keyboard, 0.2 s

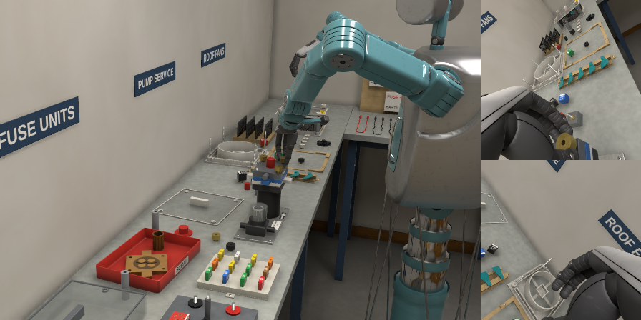R 249 353 2039, -1 100 0, -100 -1 0, 36, tips 14 21 124, 24 72 125, 6 73 125. L 152 522 1588, -1 100 0, 24 0 -97, 17, tips 16 -31 124, 24 -62 125, 6 -64 124. Base. Camera 699, 1 32 95, 100 -4 0

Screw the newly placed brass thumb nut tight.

R> x1 L> d1 w1 e8 x15 thumb 0 -4 -1
